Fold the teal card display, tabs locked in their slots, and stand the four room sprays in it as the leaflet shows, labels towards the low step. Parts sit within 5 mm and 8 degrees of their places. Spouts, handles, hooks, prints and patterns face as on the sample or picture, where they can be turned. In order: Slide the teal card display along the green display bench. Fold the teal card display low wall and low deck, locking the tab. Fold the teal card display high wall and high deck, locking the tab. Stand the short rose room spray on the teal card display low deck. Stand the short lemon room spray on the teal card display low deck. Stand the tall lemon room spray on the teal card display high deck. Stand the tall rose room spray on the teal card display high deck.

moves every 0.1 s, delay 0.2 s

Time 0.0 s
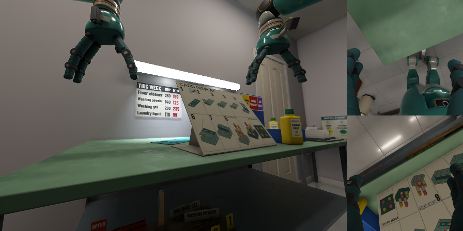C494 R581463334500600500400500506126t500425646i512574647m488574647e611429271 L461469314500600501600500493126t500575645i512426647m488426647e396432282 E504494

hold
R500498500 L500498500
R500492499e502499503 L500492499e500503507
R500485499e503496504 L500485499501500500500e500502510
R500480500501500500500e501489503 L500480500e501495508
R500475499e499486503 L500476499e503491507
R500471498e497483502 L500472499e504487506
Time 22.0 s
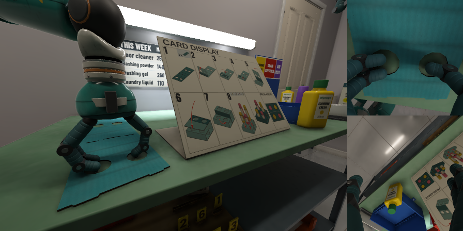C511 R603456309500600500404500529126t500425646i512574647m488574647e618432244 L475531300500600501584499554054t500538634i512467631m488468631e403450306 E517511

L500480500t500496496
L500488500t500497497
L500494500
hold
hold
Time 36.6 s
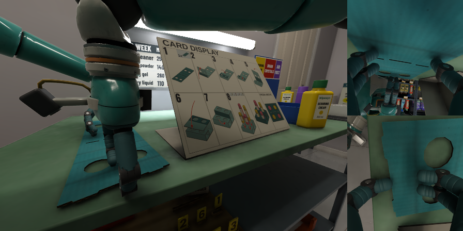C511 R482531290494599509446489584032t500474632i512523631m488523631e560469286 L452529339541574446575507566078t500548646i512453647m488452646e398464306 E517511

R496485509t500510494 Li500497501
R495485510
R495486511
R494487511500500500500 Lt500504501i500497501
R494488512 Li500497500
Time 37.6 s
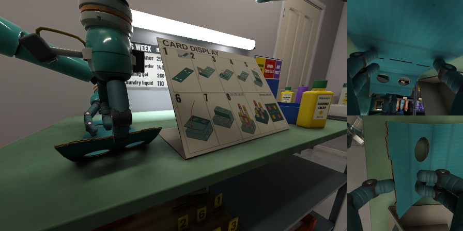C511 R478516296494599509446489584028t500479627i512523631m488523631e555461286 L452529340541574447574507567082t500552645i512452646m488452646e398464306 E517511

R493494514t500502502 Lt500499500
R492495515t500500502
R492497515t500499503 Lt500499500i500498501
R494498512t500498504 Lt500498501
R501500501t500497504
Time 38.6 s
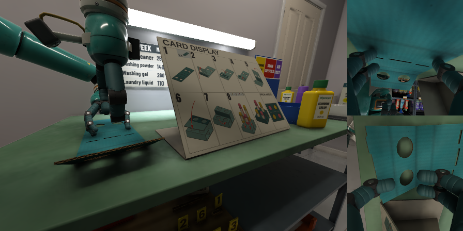C511 R477512297494599510446489584029t500477631i512523631m488523631e556459286 L452528340541574447574507567081t500550646i512451647m488452646e399464305 E517511

R509522487 Lt500497501i500501501
R508520488
R505513493 Lt500496501i500501501
R501504498 Li500502501
hold
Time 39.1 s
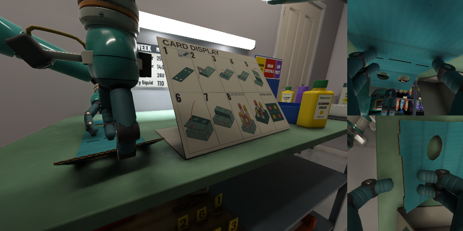C511 R483522288494599509446489584031t500476630i512523631m488523631e561464286 L452529340541574447574507567081t500550645i512451646m488452646e398464305 E517511

Lt500496500
Lt500495500
Li500503501
hold
hold
R499501501 Lt500494501i500504501
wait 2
Li500505501
hold
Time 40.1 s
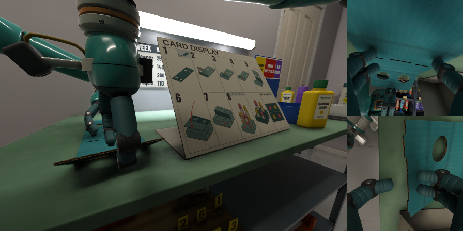C511 R483522288494599509446489584031t500476630i512523631m488523631e561464286 L452529340541574447574507567081t500550646i512451647m488452646e399464306 E517511

hold
R498508503503500502500 Lt500493500
R497516505507501504500 Li500506500
R498519504508501505500
R499516502507500505500
R500510501504500503500 Li500507501
R499504502 Lt500492501
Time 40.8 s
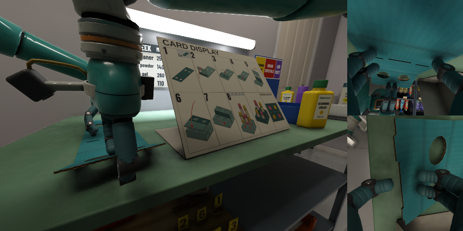C511 R482529290487597520448477582031t500476630i512523631m488523630e563468286 L452529340541574447574507567081t500550645i512451646m488452646e399464305 E517511

R495501507498500498500 Li500508501
R492500512495500496500
R494500511492500495500
R497501505490500494500
R499501502489500493500 Li500509501
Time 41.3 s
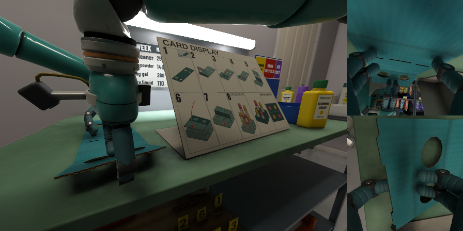C511 R480530293491599514448483584030t500476630i512523630m488523630e559469286 L452529340541574447574507567081t500550646i512451646m488452646e399464305 E517511

R499501502489499493500 Lt500492500
R499501502489500494500m500500501 Lt500491500
R499502502488500493500t500501499i500500501 Li500509501
R499504502487500492500t500502498
R499506502486500491500t500503498m500501502 Li500510500
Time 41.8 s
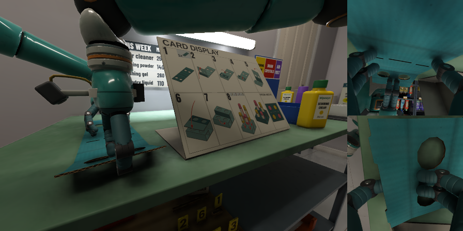C511 R479530294504600493447508584031t500474631i512522630m488522629e551469286 L452529340541574446574507566080t500549646i512451647m488452646e399464306 E517511

R499508502485500490500m500502503
R499508503485500490500t500505497i500502503
R496508507488500493500m500504504 Li500510501
R493508512493500496500t500506496i500505504m500506504
R492508514498500499500t500507496m500508505
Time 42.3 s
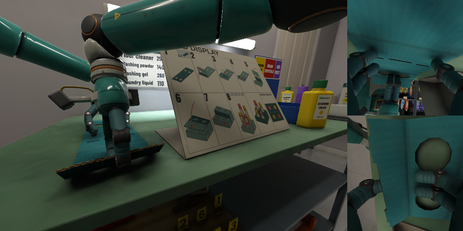C511 R479531294518594471450534580029t500473631i512519628m488519628e539471284 L452529340541574446574507566079t500548645i512452646m488452646e399464306 E517511

R493508513501500500500i500508504m500509505 Lt500494500
R493508513502500501500t500508496m500509504 Lt500495500i500506501
R493507513503500501500t500508497i500507503m500510503 Lt500496500i500505501
R493506514505500502500t500508497i500507503
R492506515508500504500t500508497i500508502m500510503 Lt500497501i500504501
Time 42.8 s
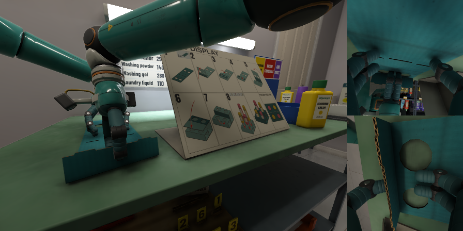C511 R475531300517594472449533580029t500474629i512521631m488520631e531472282 L452529340540574446574508566075t500546645i512455647m488452646e399464306 E517511

R493507515510501506500t500510496i500507502
R494508512510501507500 Lt500498501i500503501
R497508508507500504500t500508497
Rt500504499 Lt500499500i500502501
Rt500501500i500504501m500505502 Li500501501
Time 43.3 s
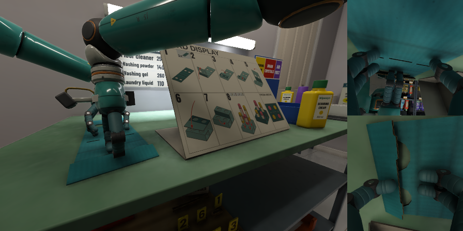C511 R472532305508599487447515583026t500481626i512525631m488524631e536470284 L452529340541574446574508566075t500546646i512455647m488452646e399464306 E517511

Rt500500502i500503501 Lt500500499
Rt500498502 Lt500501500i500500501
Rt500497503m500505502 L499511498499500501500i500499500
Rt500496503
R500506503501500501500t500495503i500502501m500504502 Lt500502501i500498501
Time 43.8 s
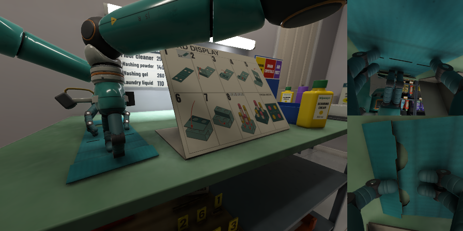C511 R472533305508599488447515583026t500481627i512524631m488524631e536470284 L452529340540574446575508566075t500546645i512455647m488452646e399464306 E517511

R499506503505501503500t500495503 Li500498501
R499506503505501503500t500495503 Lt500503501i500497501
R500506502t500495503i500501501
R500505501501500500500t500495503 Lt500504500i500496500
Rm500503502 Lt500505500i500496501
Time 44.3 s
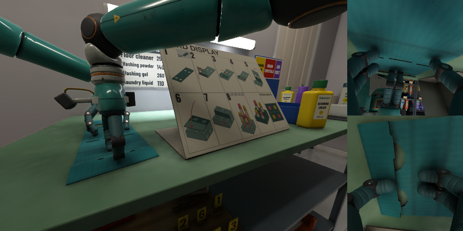C511 R472533306504600493447508584029t500478628i512525631m488524631e539470284 L452529340541574446574507566075t500546646i512455647m488452646e399464306 E517511

R502503500502500501500t500495503i500500501 Li500495501
R504499496505500503500 Lt500506500
R505494494507500504500t500496503i500499500 Lt500506500i500494501
R505491493508500505500i500498499m500498499 Lt500507500i500493500
R504494494506500504500t500487503i500508500m500506499
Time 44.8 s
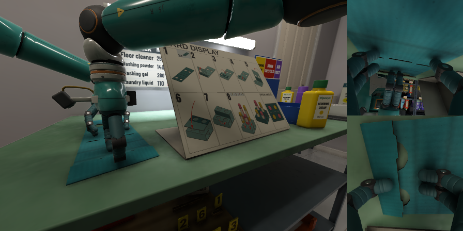C511 R473531304501600500447501585034t500474630i512525632m488527633e545469285 L452528340541574446574508566075t500546645i512455647m488452646e399464306 E517511

R503500496504500503500t500482508i500517511m500514510 Lt500508500i500492500
R502500498503500502500t500474513i500519515m500518515
R502494498502500501500t500480511 Li500491501
R502492497502500501500t500495506 Lt500509500
R502498497502500501500 Li500490501
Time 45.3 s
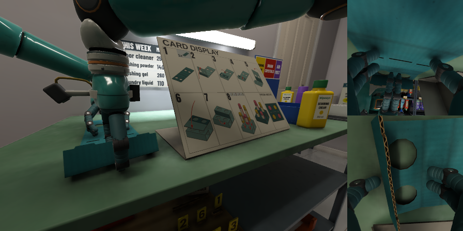C511 R475528301496600508447491584079t500447644i512544645m488544645e551466286 L452529339541574446574507566076t500546645i512455646m488452646e399464306 E517511

R501503499501500501500t500509500 Lt500510500
R500504502 Li500490500
R499503502 Lt500510500i500490500
Lt500511500
hold
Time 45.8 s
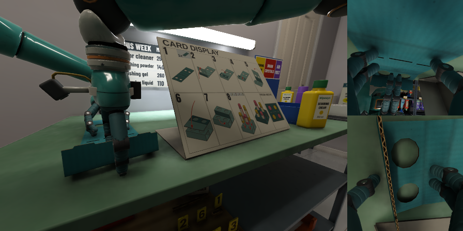C511 R475528301494599510447489584074t500454646i512544646m488545647e552466286 L452529339541574446574507566079t500547646i512450647m488452646e399464306 E517511

R500501502 Lt500502500i500498500m500502501
Lt500496500i500505500m500505501
Lt500491500i500509500m500508500
Lt500489500i500511500m500508500
R498501503 Lt500491500i500511500m500504500
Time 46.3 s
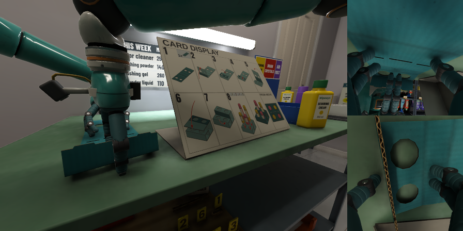C511 R475529301494599510447489584073t500454646i512544646m488545647e552466286 L452529339541574446574507567077t500546645i512447647m488457647e398464305 E517511

R495503508499500499500 Lt500494500i500509500m500499500
R494499510 Lt500497500m500496500
R496490507499500500500 Lt500499500i500507500m500496500
R497485505 Lm500496500
R497487505499500500500 Lt500500501i500505501m500497500
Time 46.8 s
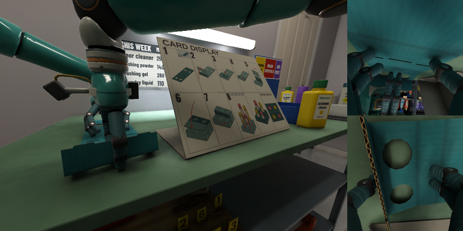C511 R473527303495600508447491584074t500453646i512544646m488545647e550466286 L452529339541574446574507567076t500546645i512449646m488458647e398464306 E517511

R496490506498500499500 Lm500497500
R496491507498500498500t500502500 Lt500501501
R496493508498500499500
R494494511t500502499 Lt500501500i500504500m500499500
R492495514500500500500t500503499
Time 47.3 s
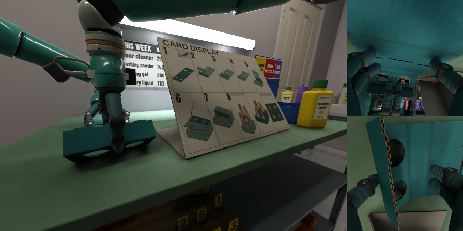C511 R472521306497600505447494584074t500453646i512544646m488545647e546463285 L452529339541574446574507567078t500547645i512450646m488454647e398464306 E517511

R491496515 Lm500499500
R492500513t500506500
R495505511502500501500t500506500
R496509509
R496511508502500501500t500506501 Li500503501
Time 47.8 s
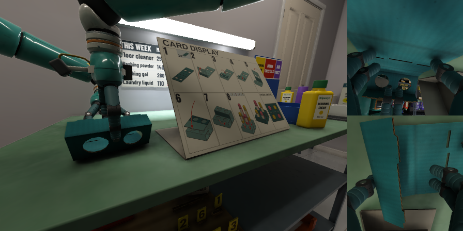C511 R468519312496600506447493584075t500453645i512544646m488545647e540462284 L452529339541574446574507567078t500547645i512450646m488454647e398464306 E517511

R495505509502500501500
R495494510
R493489513
R492493515
R491498516499500500500 Lt500501501
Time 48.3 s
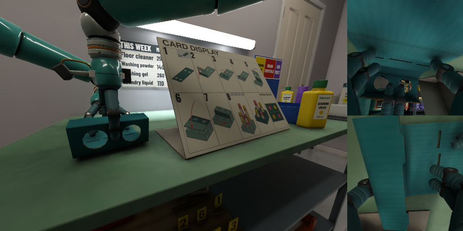C511 R465519316495600508447491584074t500454646i512544646m488545647e537462284 L452529339541574446574507566078t500547645i512450646m488454647e398464306 E517511

R490500517499500499500
R492500514t500507500
R496501508
hold
hold
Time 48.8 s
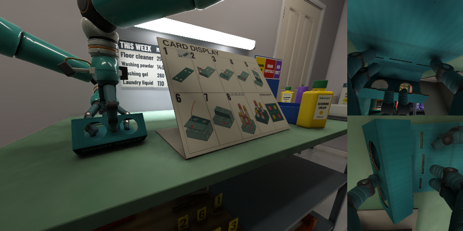C511 R462517322496600506447493584075t500453646i512544646m488545647e528462281 L452529339541574446574507567078t500547645i512450646m488454647e398464306 E517511

R497501506502500501500t500508500
R495500509503500502500t500508499
R494500510503500502500
R495500510504500502500
R495501509504500502500
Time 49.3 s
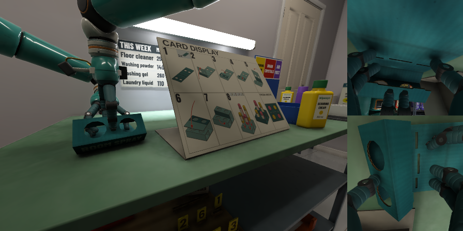C511 R460517324494599509447490584072t500455645i512544646m488545647e527462280 L452529339541574446574507567078t500547645i512450646m488454647e398464306 E517511

R495501509504500502500t500505500
R495501509503500502500
R495502509503500502500
R494505511t500503501
R494507511502500501500
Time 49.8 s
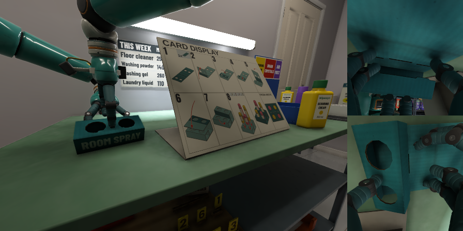C511 R458516328491599514447483583070t500457645i512544646m488545647e526461280 L452529339541574446574507567078t500547645i512450646m488454647e398464306 E517511

R496506508t500501501
hold
Rt500498500
Rt500497500
Rt500496500
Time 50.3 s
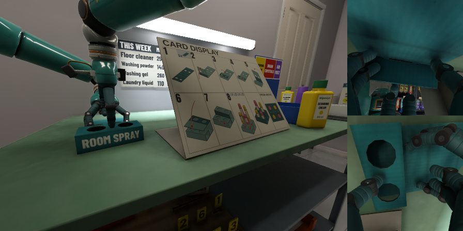C511 R456517330491598515447482583068t500459646i512544646m488545647e522462278 L452529339541574446574507567078t500547645i512450646m488454647e398464306 E517511

Rt500495500
hold
Rt500495501
Rt500495501
Rt500495501
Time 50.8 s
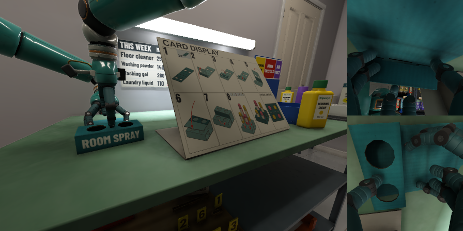C511 R456517330491598515447482583070t500457645i512544646m488545647e522462278 L452529339541574446574507567078t500547645i512450646m488454647e398464306 E517511

Rt500495500
Rt500495500
hold
hold
Rt500496500
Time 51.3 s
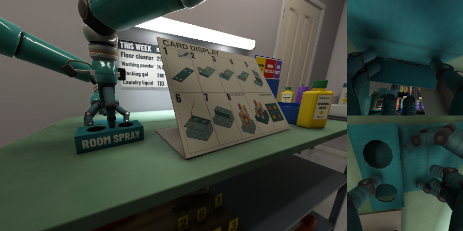C511 R456517330491598515447482583073t500454646i512544646m488545647e522462278 L452529339541574446574507567078t500547645i512450646m488454647e398464306 E517511

hold
hold
R499505502
R499505503t500498500
hold
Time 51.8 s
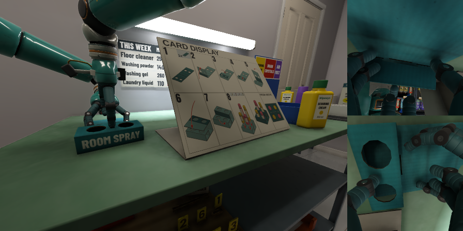C511 R456517330491598515447482583075t500453645i512544646m488545647e522462278 L452529339541574446574507567078t500547645i512450646m488454647e398464306 E517511

R499505502
R499506502t500500501
R499507502
Rt500500501
R499509502t500501501
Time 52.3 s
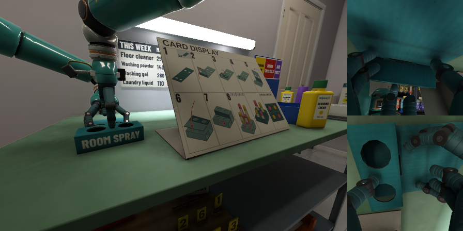C511 R456517331491598515447482583075t500453645i512544646m488545647e521462278 L452529339541574446574507567078t500547645i512450646m488454647e398464306 E517511

R499510502
R499511502
hold
hold
Rt500499500
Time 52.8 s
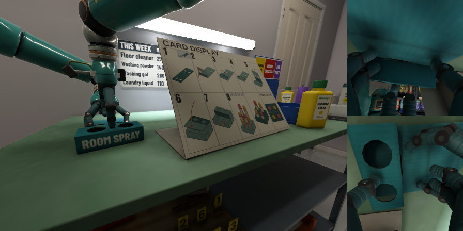C511 R456517330491599514447483583073t500455646i512544646m488545647e521463278 L452529340541574446574507567078t500547645i512450646m488454647e398464306 E517511

hold
hold
R499507503t500499501
R499504503
R499501503
R499499502
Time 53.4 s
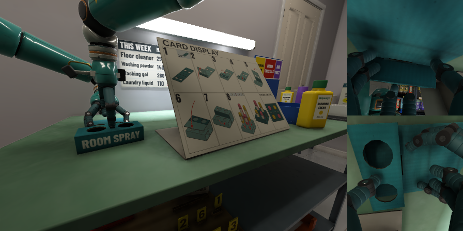C511 R456517330491599514447483583073t500455645i512544646m488545647e521462278 L452529339541574446574507567078t500547645i512450646m488454647e398464306 E517511

Rt500499501
R500502501
R500504501
R500506501
R499507502
